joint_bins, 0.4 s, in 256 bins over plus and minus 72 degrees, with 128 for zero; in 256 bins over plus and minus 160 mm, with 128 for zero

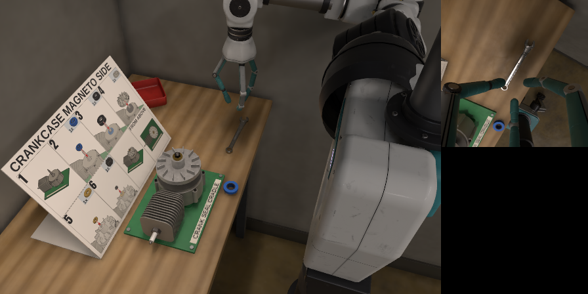R joints -39 71 41 115 -103 96 13, 312 -468 143, 0 0 -100, -100 1 0, 35, tips 0 -24 200, 21 12 199, -21 12 199. Torso joints 436. Base. Camera 81 346 815, 23 -67 -71, -94 -33 0

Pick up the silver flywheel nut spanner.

129 133 106 129 122 110 138 52 128 128 128 128 128 128 128 128 128 128 128 128 128
